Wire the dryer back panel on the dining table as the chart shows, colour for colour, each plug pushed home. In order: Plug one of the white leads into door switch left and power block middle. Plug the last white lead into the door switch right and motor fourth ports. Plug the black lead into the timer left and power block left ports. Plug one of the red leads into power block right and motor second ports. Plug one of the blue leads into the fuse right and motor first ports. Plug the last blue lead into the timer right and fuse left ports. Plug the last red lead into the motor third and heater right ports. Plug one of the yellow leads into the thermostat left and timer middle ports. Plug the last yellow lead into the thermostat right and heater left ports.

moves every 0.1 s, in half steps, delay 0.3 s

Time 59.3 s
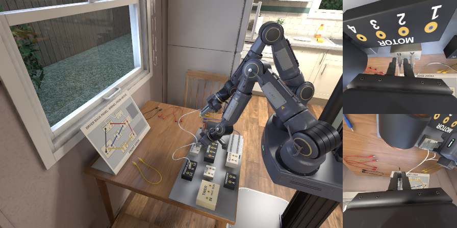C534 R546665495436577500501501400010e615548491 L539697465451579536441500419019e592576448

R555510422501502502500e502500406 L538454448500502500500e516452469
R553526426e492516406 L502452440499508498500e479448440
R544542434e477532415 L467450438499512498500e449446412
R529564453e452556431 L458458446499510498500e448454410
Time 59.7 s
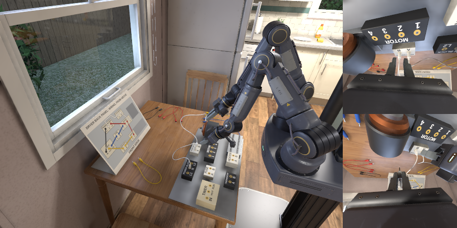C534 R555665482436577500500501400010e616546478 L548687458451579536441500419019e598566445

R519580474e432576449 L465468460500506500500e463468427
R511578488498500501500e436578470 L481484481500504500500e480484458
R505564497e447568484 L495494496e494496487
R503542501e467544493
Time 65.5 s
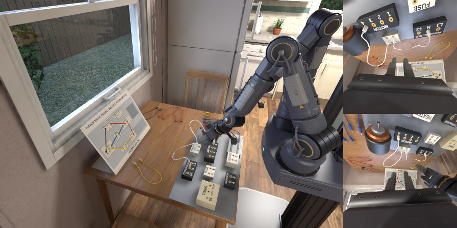C534 R573644467434575501499501400021e652533465 L542667443455580540434500425019e593546415

B529498500
B541497499
B550495499
B556495499
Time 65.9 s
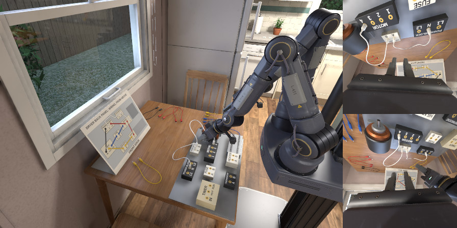C534 R571644469433574502499501400021e649533467 L539667445455580540434500425019e590546417

B560495499
B561494499
B560494499
B558495499
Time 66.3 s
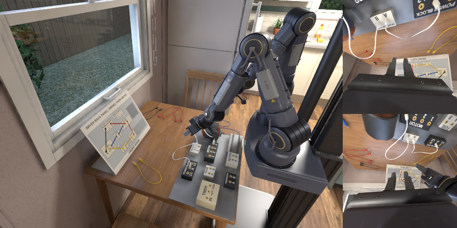C534 R551644478433575502499501400021e629533476 L519667454455580540434500425019e570546426

B551495500
B543496500
B533497499
B520498499
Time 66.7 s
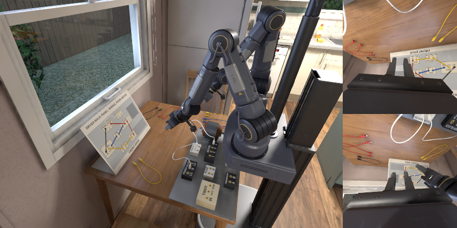C534 R524644491434575502498501400021e601533489 L492667467455580540433500425019e542546440

B508499500
hold
hold
hold
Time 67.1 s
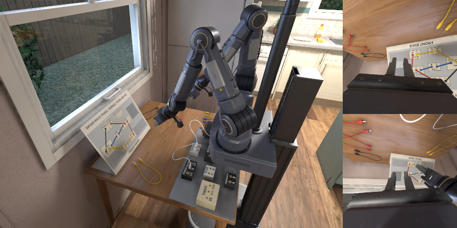C534 R513644497434575502498501400021e593532493 L481667473455580540433500425019e533546444

hold
hold
hold
R494506513503498498519
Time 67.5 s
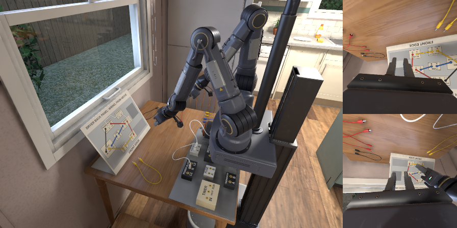C534 R514644496433575502498501400021e592533494 L482667473455580540433500425019e533546444

R483516530508496495500
R471526547520492487500
R463534561531488482500
R464536566537486476500
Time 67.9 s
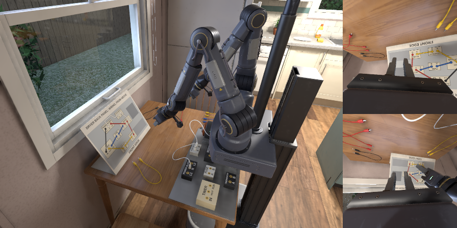C534 R513645497434575502499502400021e590533494 L482667473455580540433500425019e533546444

R465536567539484473500
R463536569538482471500
R464536570536482467500
R464536570535482466500
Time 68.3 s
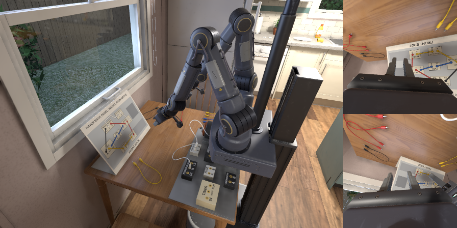C534 R505652510444582514509523403040e577537490 L481667473455580540433500425019e533546444

R465534567533480467500
R463534569531480463500
R465534567529482463500
R465534567527480461500
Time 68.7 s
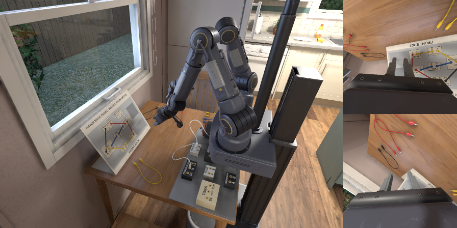C534 R496660525461587531530544415040e560547485 L481667473455580540433500425019e533546444

R465534567526480460500
R465532565522482460500
R465534567520482457500
R466534566519482455500
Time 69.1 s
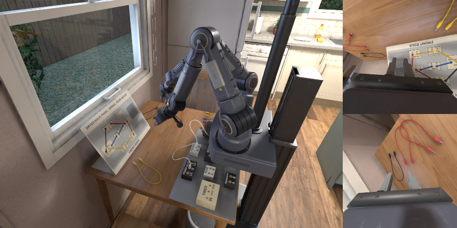C534 R488669541481586547557549433040e544560487 L482667473455580540433500425019e533546444

R466536566518482453500
R468538565513484454500
R473542565512486455500
R483552558509488459500
